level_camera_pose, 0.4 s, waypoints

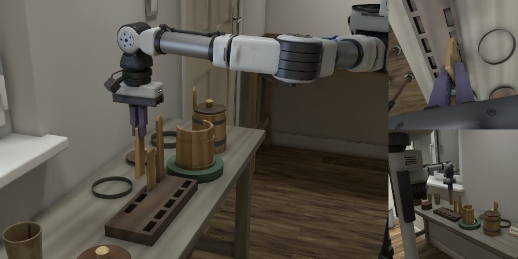R -132 401 1063, 0 100 0, -93 -1 36, 8. Base. Camera 613, 0 35 94, 100 0 0
R467600516500600500407499536008 B500500500

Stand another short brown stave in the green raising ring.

R470581518500600500409500542000
